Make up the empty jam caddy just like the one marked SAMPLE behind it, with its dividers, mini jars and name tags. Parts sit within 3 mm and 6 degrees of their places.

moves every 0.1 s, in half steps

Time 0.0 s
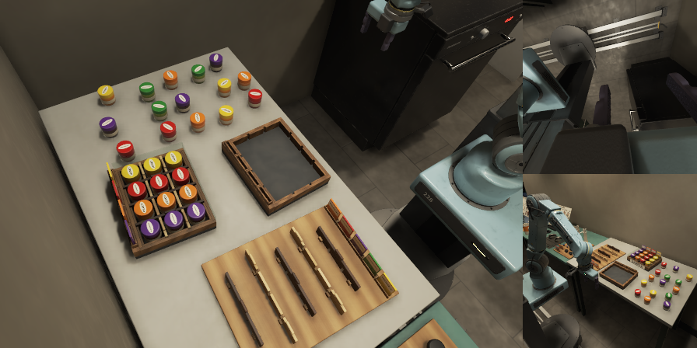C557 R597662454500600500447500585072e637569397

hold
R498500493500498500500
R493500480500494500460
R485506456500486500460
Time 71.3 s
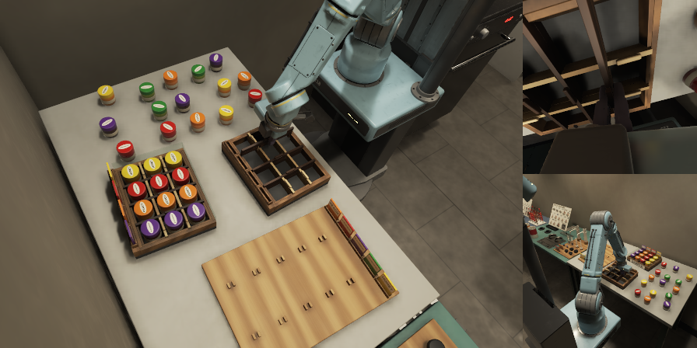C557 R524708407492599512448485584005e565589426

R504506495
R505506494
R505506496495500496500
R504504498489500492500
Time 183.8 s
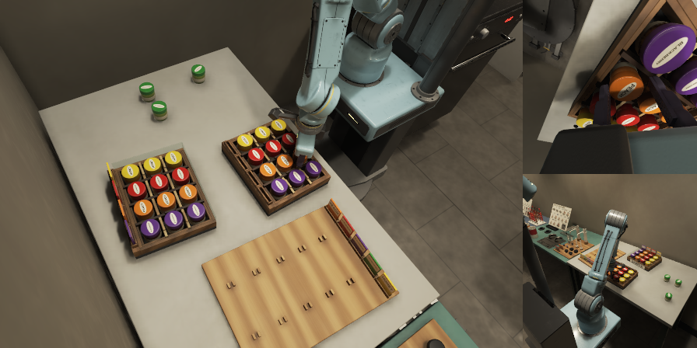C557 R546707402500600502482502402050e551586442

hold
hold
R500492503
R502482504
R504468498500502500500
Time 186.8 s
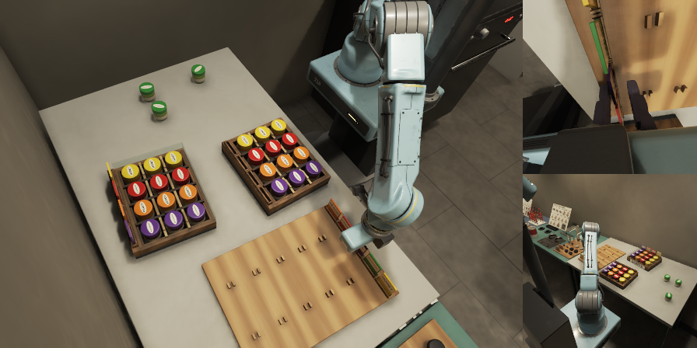C557 R577708334500600500412500453023e577611402

R497514498
R498506499
hold
R500500500
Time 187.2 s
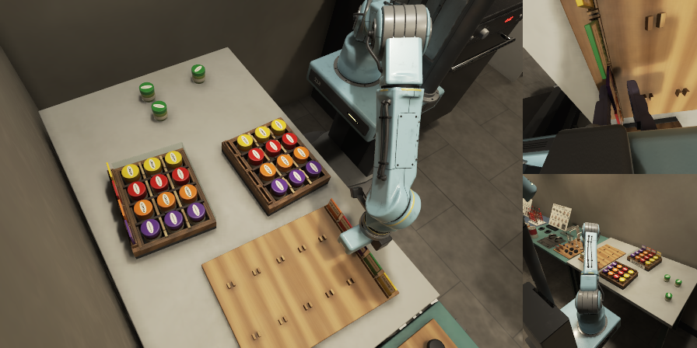C557 R576709334500600500412500453023e577612401

R500500500500500500477
hold
hold
hold
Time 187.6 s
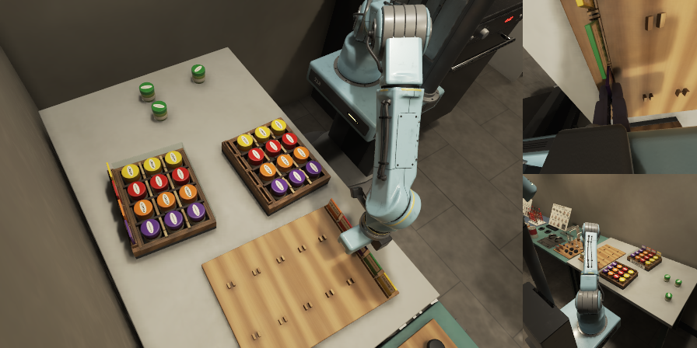C557 R576709334500600500412500453003e577612401

hold
hold
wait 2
R500486500
R500470500
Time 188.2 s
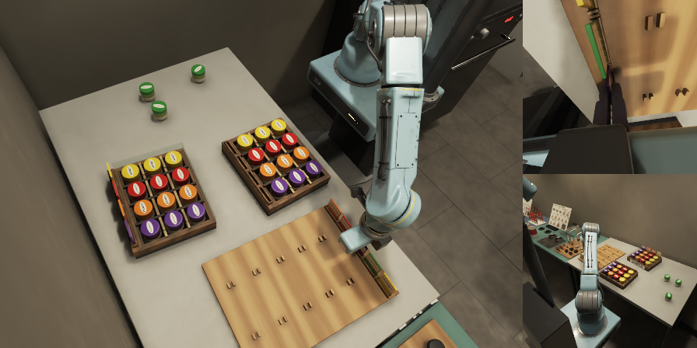C557 R576708334500600500412500453003e577612401

R500450500
R497440500
R493432502
R487434508
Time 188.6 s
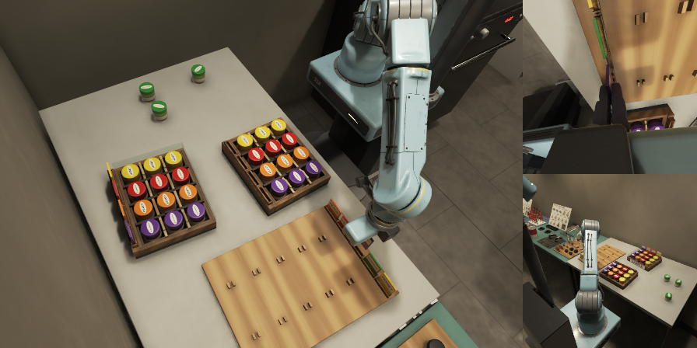C557 R576696334500600500412500453003e577605405

R461448523500498500500
R429460539
R405476551500496500500
R395490557
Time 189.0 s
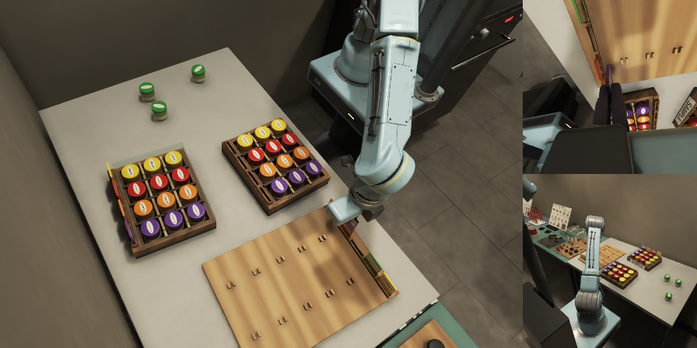C557 R562687342500600499412499452003e571598413

R394502558502496501500
R391508559502496501500
R391512559500494500500
R395516557
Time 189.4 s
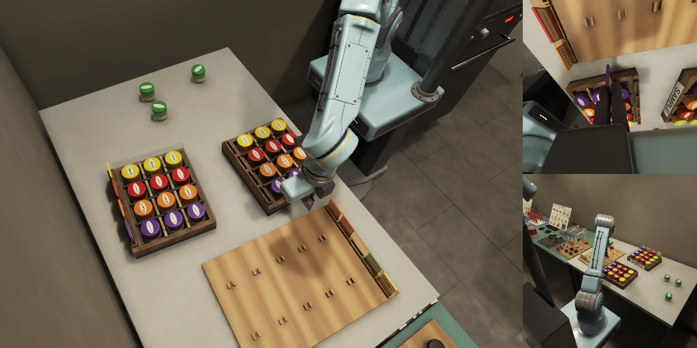C557 R539688354500600500414500449003e559596422

R405518551500496500500
R419520545
R445518531
R470516517
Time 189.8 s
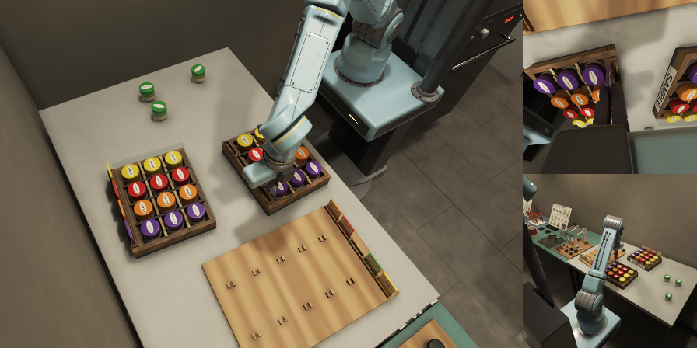C557 R523692364500600500415500447003e550597427

R488510506
R493504502
hold
hold
